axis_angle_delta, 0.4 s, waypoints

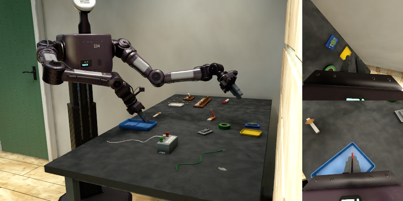R 413 178 46, 7 57 -82, 100 -5 5, 3. L 699 588 171, 80 1 -59, 57 -29 77, 19. Base. Camera 1654 -558 462, -83 52 -21, 54 84 -3

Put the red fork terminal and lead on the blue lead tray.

right position: 0.0 0.9 -2.1; rotation: 0.08 0.69 -0.72 3.8; gripper: 0.0
left position: 0.0 0.0 0.0
base: 0.0 0.0 0.0
